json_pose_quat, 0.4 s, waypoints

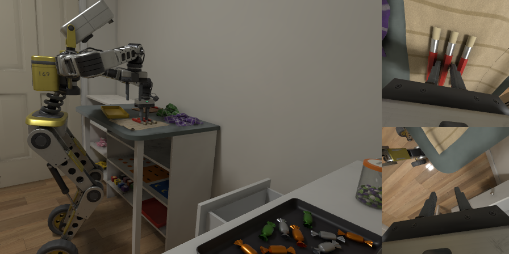R 327 -284 981, 0 0 -100, 100 -1 0, 44. L 421 5 820, 0 0 -100, -90 -43 0, 25. Base. Camera 191 -1490 1142, 32 92 -23, 95 -31 7
{"right": {"position": [0.327, -0.284, 0.981], "rotation": [0.001, -0.712, -0.702, 0.000], "gripper": 0.044}, "left": {"position": [0.421, 0.005, 0.820], "rotation": [0.001, 0.845, -0.535, -0.001], "gripper": 0.025}, "base": [0.000, 0.000, 0.000]}

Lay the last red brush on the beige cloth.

{"left": {"position": [0.421, 0.005, 0.841], "rotation": [0.001, 0.847, -0.531, -0.001], "gripper": 0.021}}
